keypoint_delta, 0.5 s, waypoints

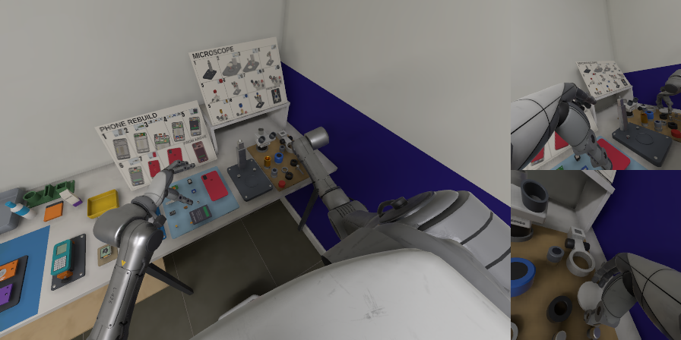R 247 704 689, 0 100 1, 18 -1 98, 53, tips 13 15 134, 26 84 136, 6 84 135, -11 44 64. L -216 519 372, 48 73 48, 9 50 -86, 104, tips 9 10 133, 25 -112 135, 7 -113 135, -11 -113 131. Base. Head -29 50. Camera 741, 0 77 64, 100 0 0

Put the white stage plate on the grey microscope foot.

R451445440506506556482486528t501512499i499493499m500495499r500502496 L500500499 B500500500 E501500
